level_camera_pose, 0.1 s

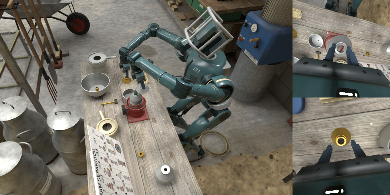R -155 1061 1231, 0 100 0, 36 0 -93, 60. L -15 841 877, 21 98 5, 25 0 -97, 34. Base. Camera 1854, 1 74 68, 100 -1 0
R461765558500600500536500407060 L496710469521598505525500403034 B500500500

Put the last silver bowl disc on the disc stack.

L494711470521598505525500403023
